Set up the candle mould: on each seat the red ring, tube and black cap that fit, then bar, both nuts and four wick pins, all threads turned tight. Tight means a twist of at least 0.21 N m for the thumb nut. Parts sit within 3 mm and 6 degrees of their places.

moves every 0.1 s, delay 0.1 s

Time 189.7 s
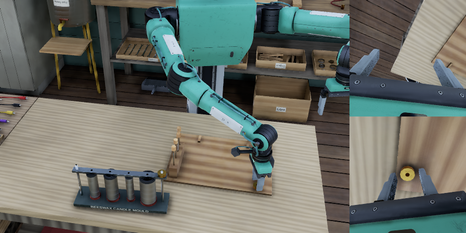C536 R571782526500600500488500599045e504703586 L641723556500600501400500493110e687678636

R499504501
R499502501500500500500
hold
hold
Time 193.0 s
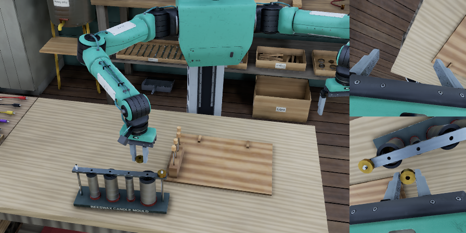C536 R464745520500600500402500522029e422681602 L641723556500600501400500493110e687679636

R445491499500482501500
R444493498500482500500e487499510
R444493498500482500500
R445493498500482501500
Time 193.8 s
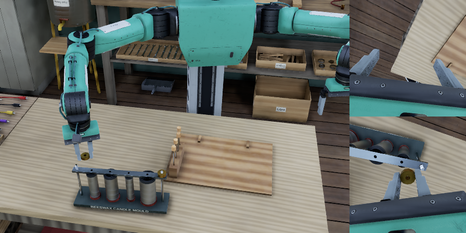C536 R420739518500600500404500471029e411682610 L641722556500600501400500493110e687679636

R482506500500494501500
R494508500
R500507501
hold
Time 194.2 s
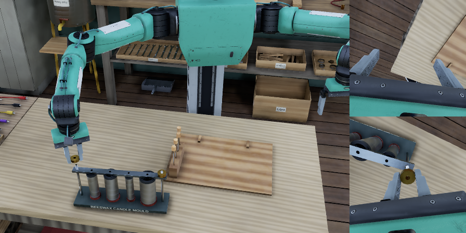C536 R413742518499600501407499464029e411683610 L641722556500600501400500493110e687678636

hold
R501499501
hold
hold
hold
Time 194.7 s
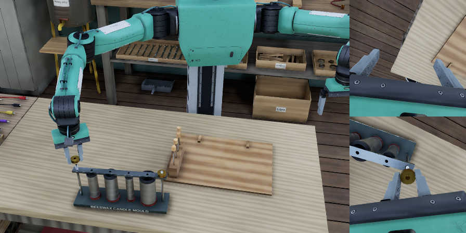C536 R413742518499600501407499464029e411683611 L641722556500600501400500493110e687678636

R501500501
hold
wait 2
R500502502500500499500
R500505502
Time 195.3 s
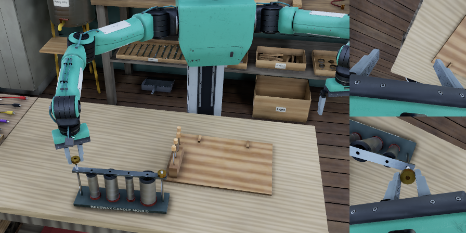C536 R414742518499600501407499464029e411683610 L641722556500600501400500493110e687678636

R500507502500500499500
R500506501
R500505501
R500505501
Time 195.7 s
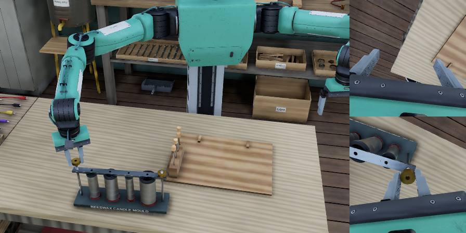C536 R414745518500600501407501464029e411684611 L641722556500600501400500493110e687678636

R500505501
R500505501
R501506501
R501507501
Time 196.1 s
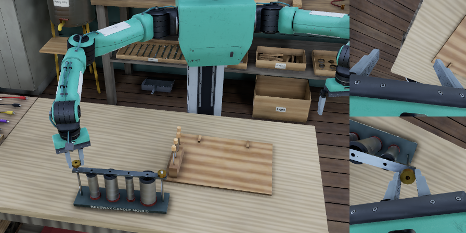C536 R414747518500600501407501464029e411685611 L641722556500600501400500493110e687678636

R501506501
R500505501
hold
R501501501
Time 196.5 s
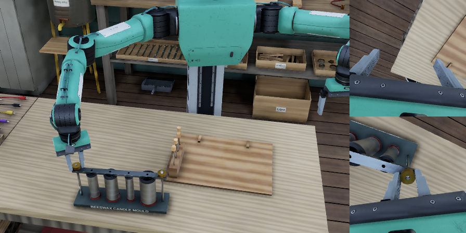C536 R413750518500600501407500464029e411687610 L641722556500600501400500493110e687678636

hold
hold
R501501501500522499500
R501501501500544499500e501500498
R501501501500554500500
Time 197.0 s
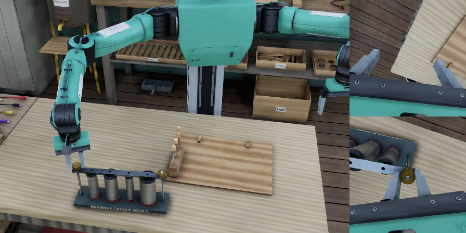C536 R413750518500600501401500483029e411687610 L641722556500600501400500493110e687678636

R501501501500554500500e501499499
R501501501500554499500
R501501501500555499500e501499498
R501501501501555499500
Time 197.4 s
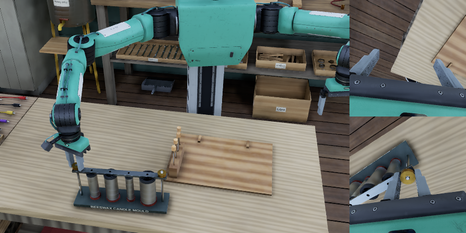C536 R413750518500600500418500557029e411686611 L641722556500600501400500493110e687679636

R501501501501555499500e503497497
R501501501500554500500
R501501501500554500500
R501501501501554500500
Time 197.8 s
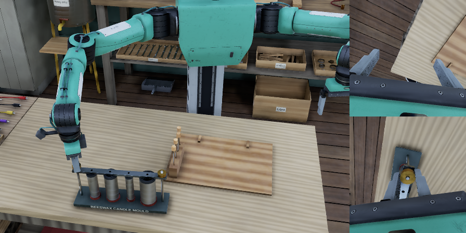C536 R413750518501600500482500598029e411685610 L641723556500600501400500493110e687679636

R501501501501554500500e503498497
R501501501500554500500
R501501501500554500500
R501501501501554499500e503497497
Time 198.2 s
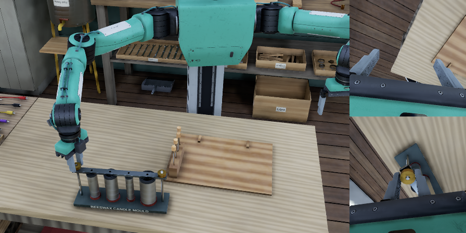C536 R413750518500600500557500582029e411684610 L641722556500600501400500493110e687679636

R501501501501551499500
R501501500500533500500
hold
hold
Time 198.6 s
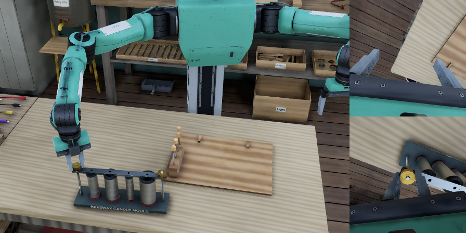C536 R413750518500600500593500538029e411683610 L641722556500600501400500493110e687679635

hold
R501501501500500500513
hold
hold
hold
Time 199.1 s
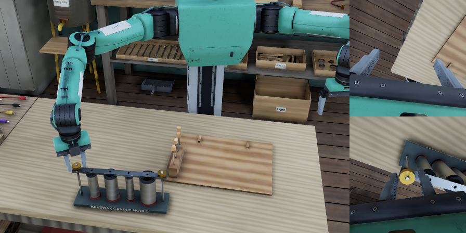C536 R414750518500600500593499537042e411684610 L641723556500600501400500493110e687679636

R500499501500487500500
R500499501500466500500
R500500501500451500500
R500500501499445500500e500502499
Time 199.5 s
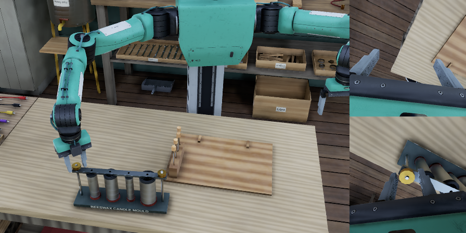C536 R414750518500600501583499556042e411684610 L641722556500600501400500493110e687679636

R500500501499444499500
R500499501500444500500
R500500501500444500500e502502499
R500500501499444500500
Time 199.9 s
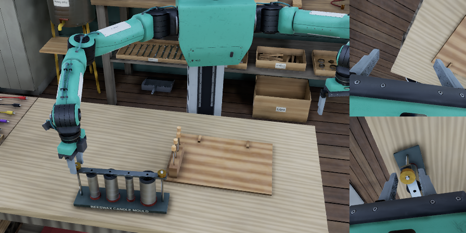C536 R414750518501600500517499598042e411685610 L641722556500600501400500493110e687679636

R500500501499445500500
R500500501500445500500e503500497
R500500501500444500500
R500499501499444500500
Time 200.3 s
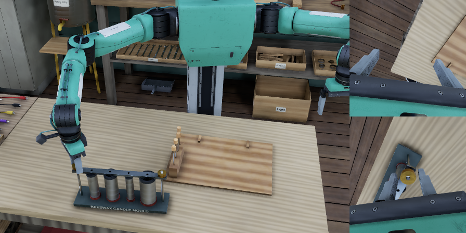C536 R414751518501600501441500581042e411686610 L641722556500600501400500493110e687679636

R500500502499444500500
R500500501500444500500e503500497
R500499501500445500500
R501498500499445500500
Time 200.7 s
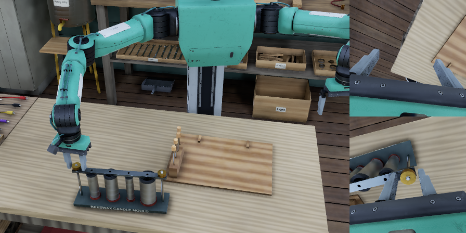C536 R414751518501600501401501513042e411687610 L641722556500600501400500493110e687679636

R500500501499444500500e500502501
R500500501499444500500
R500499501499444500500
R500500501499444500500e501501498
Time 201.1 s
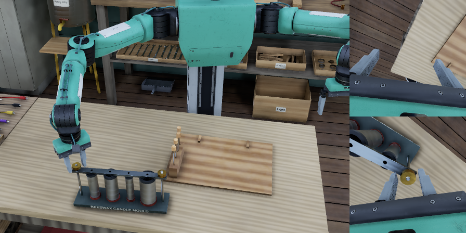C536 R414750518501600500422501438042e411687610 L641722556500600501400500493110e687679636

R500500501500445500500
R500500501499445500500
R500500501499444500500e501501499
R500500501499444500500
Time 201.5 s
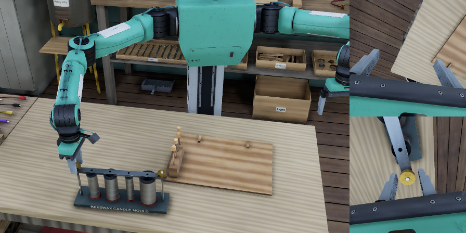C536 R414750518501600501490501400042e411688610 L641722556500600501400500493110e687679636

R501499501499444500500
R500500502499444500500e500500500
R500500501499456501500
R500499501500478501500
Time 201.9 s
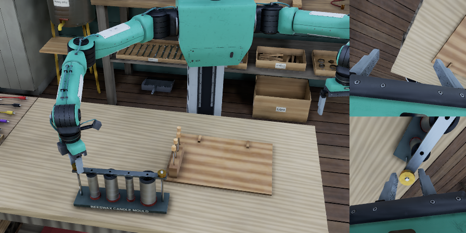C536 R414750518501600501565500424042e411688611 L641722555500600501400500493110e687679636

R501500501500494500500
hold
hold
hold
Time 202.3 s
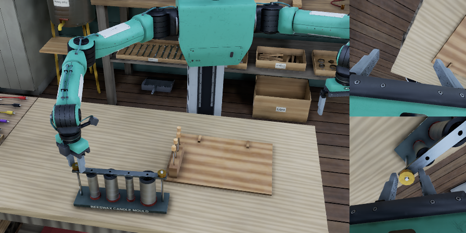C536 R414750518501600501579500439042e411688610 L641723555500600501400500493110e687679636

R500499501500500500460
hold
R500500501
hold
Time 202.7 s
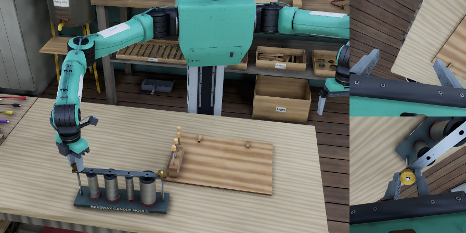C536 R413750518501600501579500439029e411688611 L640722556500600501400500493110e687679635

R501500500500504500500
R501500500500522500500
R501500500500541500500
R501500501500552500500e501498498
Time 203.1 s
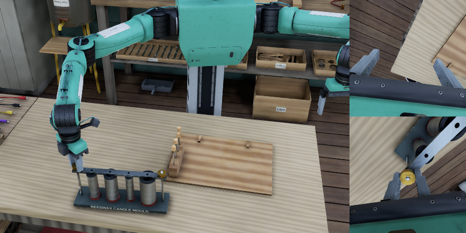C536 R414750518501600501565500424029e411688610 L641722556500600501400500493110e687679636

R500500501500554500500
R500500501500555500500
R500500501501554500500
R501499501501554500500e503497497
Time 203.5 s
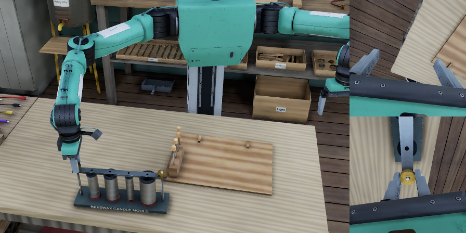C536 R414750518501600500493500400029e410688611 L641722556500600501400500493110e687679636

R501499501501554500500
R501499501501554500500
R500499501501554500500e503499497
R500499501501554499500
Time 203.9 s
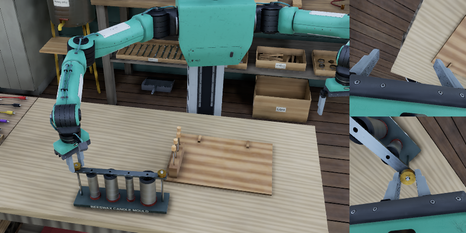C536 R413750518500600500425500434029e410687611 L641722555500600501400500493110e687679636

R501499501500554499500
R501499501500554500500e501498500
R501499501501554499500
R501499501500554499500
